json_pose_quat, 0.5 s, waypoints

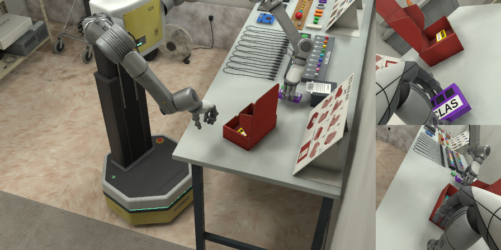R 554 -118 977, 0 0 -100, 1 100 0, 32, tips 15 27 134, 24 74 136, 6 75 135, -11 75 131. L 665 380 874, 0 1 -100, -23 97 1, 47, tips 13 -18 134, 25 -81 135, 7 -82 135, -11 -81 131. Base. Camera 1483 -1186 2240, -51 54 -67, 75 66 -4
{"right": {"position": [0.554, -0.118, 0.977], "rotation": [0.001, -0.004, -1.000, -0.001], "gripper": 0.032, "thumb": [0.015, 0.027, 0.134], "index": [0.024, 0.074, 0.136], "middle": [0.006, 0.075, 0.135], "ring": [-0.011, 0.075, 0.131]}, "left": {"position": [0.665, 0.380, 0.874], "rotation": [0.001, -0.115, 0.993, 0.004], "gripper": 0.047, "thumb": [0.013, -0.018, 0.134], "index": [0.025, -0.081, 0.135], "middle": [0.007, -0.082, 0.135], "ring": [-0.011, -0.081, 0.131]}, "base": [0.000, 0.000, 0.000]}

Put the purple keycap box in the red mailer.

{"right": {"position": [0.553, -0.118, 0.977], "thumb": [0.014, 0.027, 0.134], "index": [0.024, 0.075, 0.136]}, "left": {"position": [0.639, 0.371, 0.931], "rotation": [0.000, -0.126, 0.992, 0.001], "gripper": 0.033, "thumb": [0.013, -0.030, 0.132], "index": [0.025, -0.074, 0.134], "middle": [0.007, -0.078, 0.134], "ring": [-0.011, -0.078, 0.131]}}
